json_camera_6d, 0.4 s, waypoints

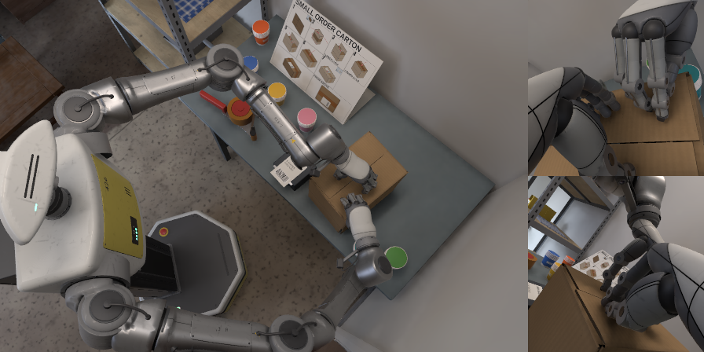R 259 84 1178, -5 -37 93, -17 -91 -37, 0, tips 19 52 132, 27 58 137, 6 53 135, -11 52 131. L 277 24 1192, 9 34 94, -91 -36 22, 72, tips 12 -8 133, 25 -96 135, 7 -96 135, -11 -96 131. Base. Camera 1374, -7 -32 -95
{"right": {"position": [0.259, 0.084, 1.178], "rotation": [-0.985, 0.171, 0.020, -0.166, -0.912, -0.374], "gripper": 0.000, "thumb": [0.019, 0.052, 0.132], "index": [0.027, 0.058, 0.137], "middle": [0.006, 0.053, 0.135], "ring": [-0.011, 0.052, 0.131]}, "left": {"position": [0.277, 0.024, 1.192], "rotation": [-0.412, 0.869, -0.273, -0.907, -0.361, 0.219], "gripper": 0.072, "thumb": [0.012, -0.008, 0.133], "index": [0.025, -0.096, 0.135], "middle": [0.007, -0.096, 0.135], "ring": [-0.011, -0.096, 0.131]}, "base": [0.000, 0.000, 0.000]}

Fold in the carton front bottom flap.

{"right": {"position": [0.259, 0.095, 1.163], "rotation": [-0.986, 0.168, 0.018, -0.163, -0.917, -0.363], "gripper": 0.001, "thumb": [0.017, 0.044, 0.134], "index": [0.025, 0.056, 0.135], "middle": [0.006, 0.057, 0.135], "ring": [-0.011, 0.058, 0.131]}, "left": {"position": [0.277, 0.025, 1.201], "rotation": [-0.410, 0.870, -0.275, -0.907, -0.357, 0.224], "gripper": 0.080, "thumb": [0.011, 0.000, 0.133], "index": [0.025, -0.096, 0.135], "middle": [0.006, -0.096, 0.135], "ring": [-0.011, -0.096, 0.131]}, "base": [0.000, 0.000, 0.000]}
